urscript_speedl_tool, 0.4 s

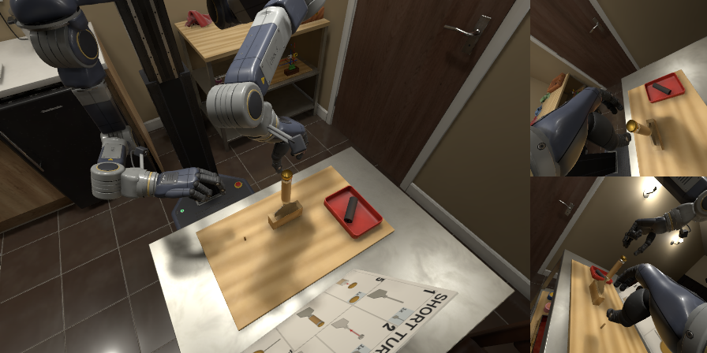R -159 546 386, 57 82 5, 81 -58 7, 44, tips 15 17 125, 24 76 126, 6 76 126, -10 40 66, -21 39 60. L 37 441 399, 0 100 0, -69 0 -72, 46, tips 15 -16 125, 24 -77 126, 7 -77 125, -10 -40 66, -22 -39 59. Base. Camera 1521, -3 78 62, 100 4 0

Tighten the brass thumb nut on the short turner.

speedl(in_tool([0.000, 0.000, 0.000, 0.00, 0.00, 0.00]), a=5) # right
rq_move(137) # right
set_thumb([0.000, 0.000, 0.000]) # right
set_index([0.000, 0.000, 0.000]) # right
set_middle([0.000, 0.000, 0.000]) # right
set_ring([0.000, 0.000, 0.000]) # right
set_little([0.000, 0.000, 0.000]) # right
speedl(in_tool([0.003, 0.010, 0.004, 0.00, 0.01, -0.20]), a=5) # left
rq_move(132) # left
set_thumb([0.000, 0.000, 0.000]) # left
set_index([0.000, 0.000, 0.000]) # left
set_middle([0.000, 0.000, 0.000]) # left
set_ring([0.000, 0.000, 0.000]) # left
set_little([0.000, 0.000, 0.000]) # left
set_base([0.000, 0.000, 0.000])
